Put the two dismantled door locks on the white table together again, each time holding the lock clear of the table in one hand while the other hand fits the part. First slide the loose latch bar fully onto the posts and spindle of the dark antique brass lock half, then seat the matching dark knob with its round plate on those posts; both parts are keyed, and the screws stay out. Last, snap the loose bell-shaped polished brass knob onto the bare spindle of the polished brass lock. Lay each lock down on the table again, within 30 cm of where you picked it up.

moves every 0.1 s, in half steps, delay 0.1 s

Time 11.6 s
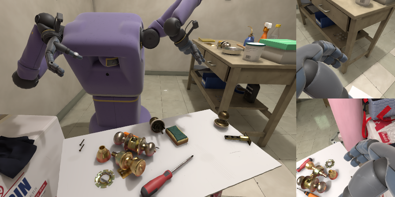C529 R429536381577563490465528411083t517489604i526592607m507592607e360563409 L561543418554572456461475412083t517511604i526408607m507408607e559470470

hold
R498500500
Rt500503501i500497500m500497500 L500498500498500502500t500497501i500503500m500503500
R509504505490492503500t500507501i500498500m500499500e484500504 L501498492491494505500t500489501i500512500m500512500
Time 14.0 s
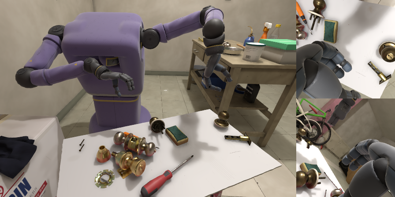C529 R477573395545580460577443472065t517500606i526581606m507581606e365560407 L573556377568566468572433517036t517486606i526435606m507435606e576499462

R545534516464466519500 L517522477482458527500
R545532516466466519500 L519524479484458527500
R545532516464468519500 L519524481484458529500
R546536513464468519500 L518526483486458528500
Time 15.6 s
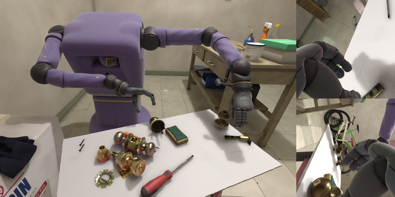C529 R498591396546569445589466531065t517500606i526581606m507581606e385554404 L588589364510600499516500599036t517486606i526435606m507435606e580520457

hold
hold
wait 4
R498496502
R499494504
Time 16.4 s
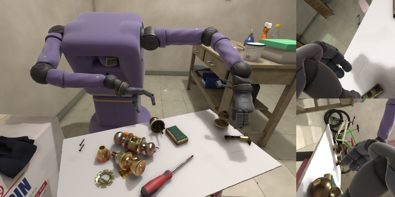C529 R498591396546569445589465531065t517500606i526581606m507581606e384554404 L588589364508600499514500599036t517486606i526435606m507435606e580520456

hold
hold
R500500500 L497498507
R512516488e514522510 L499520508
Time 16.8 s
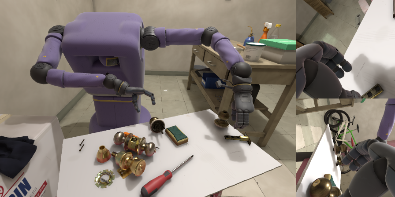C529 R499591396546569445589466531065t517500606i526581606m507581606e385554404 L588590364508600499514500599036t517486606i526435606m507435606e580520456

R527536476e526542523 L502546512
R534548467e537546529 L506564511
R535548465e543538530 L505568509
R530542467e540526525 L503558506
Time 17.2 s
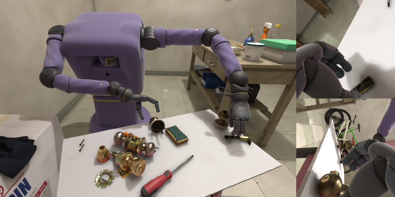C529 R506602388546570445589465531065t517500606i526581606m507581606e392563410 L590605365508600499514500599036t517486606i526435606m507435606e579521451

R521530475e533516517 L501544504
R510514486 L499522504
R504502497
hold
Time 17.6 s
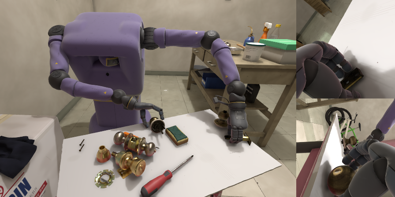C529 R508605386546569445589465531065t517500606i526581606m507581606e396565412 L590610365509600499514500599036t517486606i526435606m507435606e578523448

L498496502500500498500i500499500
hold
hold
Rt500506500i500494500m500494500 L497494505t500494500i500504501m500504501
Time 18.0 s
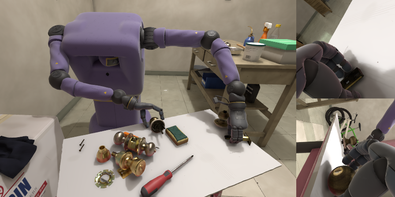C529 R508605386546569445589465531065t517500606i526581606m507581606e396565412 L590610365509600498514500599036t517486606i526435606m507435606e578523448

Rt500512500i500488500m500488500 Li500504500m500504500
Rt500512500i500488500m500488500 Li500505500m500505500
Rt500511500i500488500m500488500 Lt500495500i500506500m500506500
Rt500506500i500488500m500488500 Lt500495500
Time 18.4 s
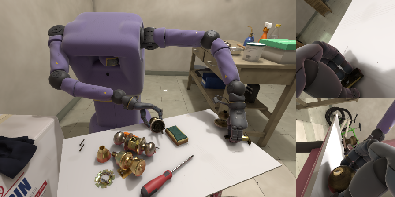C529 R508605386546569445589465531044t516509606i526569607m507569607e396565412 L590610365509600498514500599023t517479606i526440607m507440607e578523448

Rt501506499i500495499m500497499 Li500505500m500505500
Rt502526495i500485495m500493498 Lt500496500i500505500m500505500
Rt504543486i500475490m500488496 Lt500496500i500505500m500505500
Rt505547482i500471487m500484495 Lt500495500i500505500m500505500
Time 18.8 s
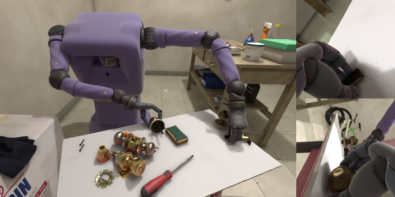C529 R508606386546569445589465531040t516511605i526567606m507567606e396565412 L590610365509600498514500599014t517475606i526446607m507446607e578523448

Rt506547481i500468486m500481495 Lt500495500i500505500m500505500
Lt500499500i500506500m500500499
Lt500490496i500506497m500504498
R498496502t507547480 Lt503472488i500517491m500509495
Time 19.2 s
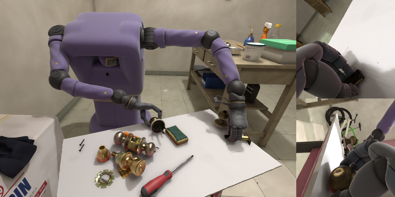C529 R508606386546569445589465531040t515512605i526567606m507567606e396565412 L590609365509600498514500599012t517475606i526447607m507447607e578523448

Lt505459476i500526483m500515492
R498492502 Lt506458473i500528481m500517492
R498470502
R498444502498500498500 L498490502t506459474
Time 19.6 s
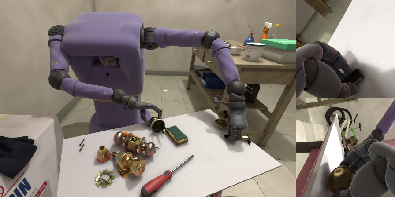C529 R508603386546569445589466531040t515512606i526567606m507567606e396564411 L590610365509600498514500599008t517472605i526448606m507448606e578523448

R497426505493494497500e487470480 L498468502
R493424507491488495500 L497440505i500528481
R489440510485482492500 L489422510498504500500e513496545
R488464512478476489500 L482422515496510501500e515536562
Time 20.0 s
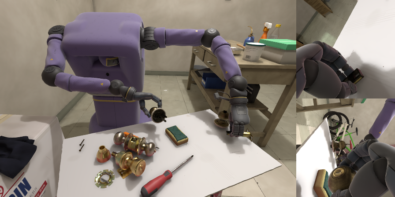C529 R507589387553564444585465540040t515512606i526567606m507567606e392557407 L589600366509600498516501599008t517472605i526448606m507448606e579522454

R486478514476474487500 L467428523494518501500e511576573
R486482512476474487500 L452434533492528499500e500592573
R486480512476472487500 L442436543490538499500e493580560
R486478512474470488500 L435436550488544500500e489562548
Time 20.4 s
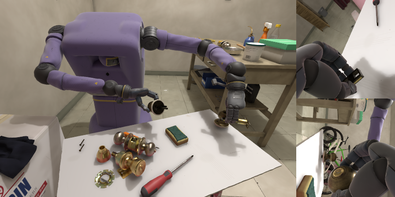C529 R505584389571546447569468565040t515512606i526567606m507567606e387554404 L579585373507599489538508592008t517472605i526448606m507448606e580540470

R484478512472468488500 L429434551486546500500e490542540
R484478512472468486500 L425434551486548500500e490532530
R484476514472468486500e493492497 L425434551486548502500e491526522
R486476512472468486500t508547480e494502501 L424432549486548502500
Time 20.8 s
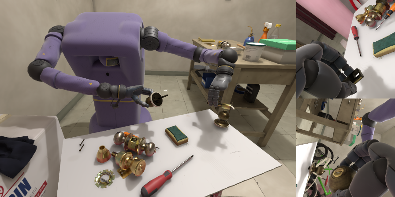C529 R502580392585530457551477583040t515512606i526567606m507567606e384550403 L565573382502598478564516575008t517472605i526448606m507448606e577550478

R486476512472468486500e498506502 L424432549486548502500
R486480512474468486500e501512504 L424434549486550502500
R486478512474468486500e505512503 L424434547486550502500
R486478512472468486500e510504503 L424434547486548502500
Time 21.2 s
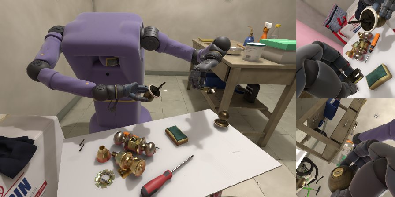C529 R500576395596513474527492596040t516512606i526567606m507567606e383552403 L549559392491595469586523546008t517472605i526448606m507448606e576553480

R486476512472468486500e514494500 L424432549486548502500
R486474512472468486500e518488499 L426432549486548502500
R487476510472468486500e522488499 L426434547486548502500
R487476510472468486500 L426434547486548502500
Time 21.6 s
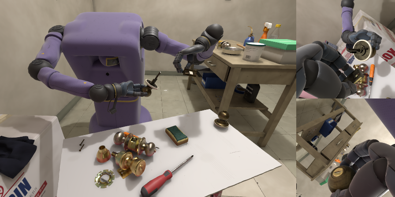C529 R497571398600500497503512599040t516512606i526567606m507567606e386550403 L533545402478591464596527510008t517472605i526448606m507448606e577551476

R489476510474470488500 L426434549486548502500
R491478509480476491500 L426436549486548502500
R493484509485484492500 L431450540488542502500
R495490505493492495500 L442484521490530501500
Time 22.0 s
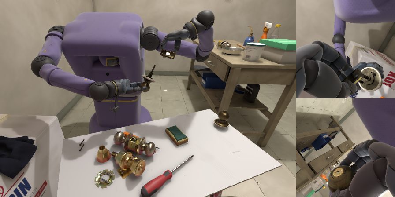C529 R495567400599493516487528595040t516512606i526567606m507567606e390546402 L517532412465587465593527475008t517472605i526448606m507448606e579543470

L458512504494516501500
R500498502500500500500 L478514499498506500500
hold
hold
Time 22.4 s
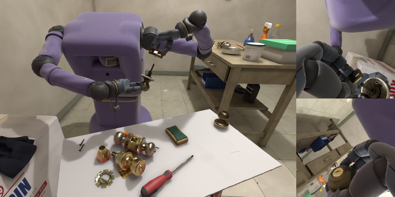C529 R495567400598493517486529595040t516512606i526567606m507567606e390546402 L512535412462586466591526467008t517472605i526448606m507448606e580541468

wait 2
L498496502
L498494502
hold
L499494504
hold
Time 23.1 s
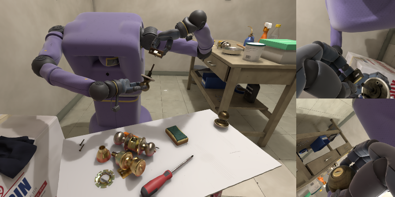C529 R495567400598493517486528595040t516512606i526567606m507567606e390546402 L512534412463586466591526467008t517472605i526448606m507448606e580541468

hold
L493510505497500505500
L487524506493500507500
L486530504493498507500
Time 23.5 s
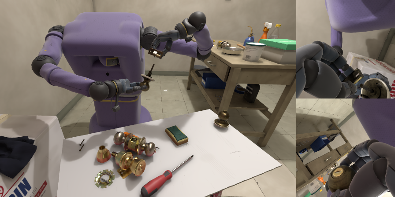C529 R495567400598493517486528595040t516512606i526567606m507567606e390546402 L510537413460584464590528467008t517472605i526448606m507448606e579544470

L486526500497498505500
Rt508547480 L490514499
hold
hold
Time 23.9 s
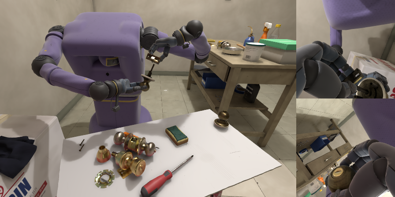C529 R495567400598493517486528595040t517512606i526567606m507567606e390546402 L508541412459583462590530467008t517472605i526448606m507448606e578547472

hold
L500498502
L502500500
L500504498
L495508497
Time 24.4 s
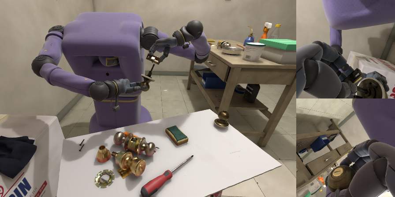C529 R495567400598493517486528595040t517512606i526567606m507567606e390546402 L509542412459583462590530467008t517472605i526448606m507448606e578548472

L492510497
L492508497
hold
hold
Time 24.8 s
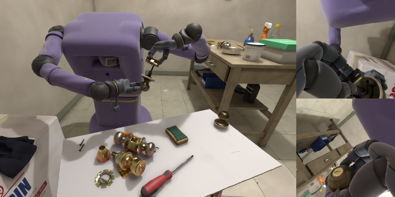C529 R495567400598493517486528595040t517512606i526567606m507567606e390546402 L508544411459583462590530467008t517472605i526448606m507448606e578547472

hold
L498498502
L498500500
L493506497
L489514496
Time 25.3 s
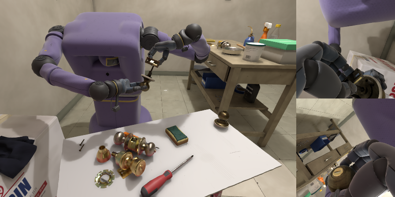C529 R495567400598493517486528595040t517512606i526567606m507567606e390546402 L507545410459583462590530467008t517472605i526448606m507448606e578547472

L487518494
L489518494
L489518494
L489518494
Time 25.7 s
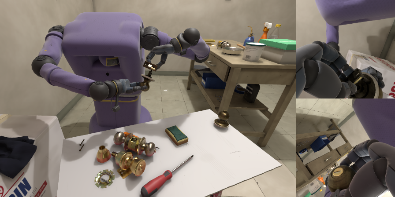C529 R495567400598493517486528595040t517512606i526567606m507567606e390546402 L505549409459583462590530467008t517472605i526448606m507448606e578546471

hold
L498500500
hold
L498496502
